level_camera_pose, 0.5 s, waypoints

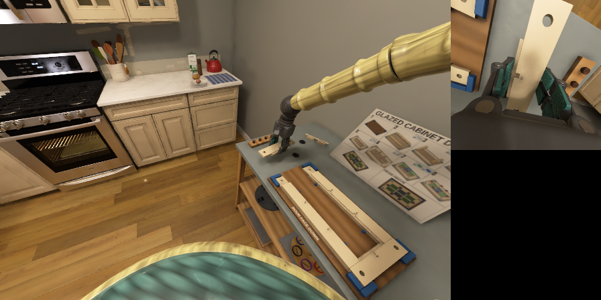R 277 525 592, 0 100 1, -49 -1 87, 51. Base. Camera 617, 0 68 73, 100 0 0
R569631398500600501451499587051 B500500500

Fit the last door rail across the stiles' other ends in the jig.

R585634367500600500461500592040
